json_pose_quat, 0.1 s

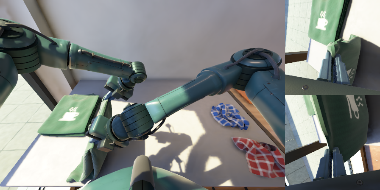R 286 157 1055, 13 70 -71, 0 -71 -70, 5. L 487 160 1055, 13 68 -72, 1 -73 -68, 7. Base. Head 0 41. Camera 113 0 1404, 75 0 -66, 0 -100 0
{"right": {"position": [0.286, 0.157, 1.055], "rotation": [0.378, -0.923, 0.028, -0.061], "gripper": 0.005}, "left": {"position": [0.487, 0.160, 1.055], "rotation": [0.367, -0.928, 0.020, -0.062], "gripper": 0.007}, "base": [0.000, 0.000, 0.000], "head": [-0.001, 0.722]}

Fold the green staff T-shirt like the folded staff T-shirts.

{"right": {"position": [0.286, 0.130, 1.030], "rotation": [0.350, -0.934, 0.026, -0.062], "gripper": 0.004}, "left": {"position": [0.487, 0.133, 1.030], "rotation": [0.342, -0.937, 0.019, -0.063], "gripper": 0.005}, "head": [-0.001, 0.723]}
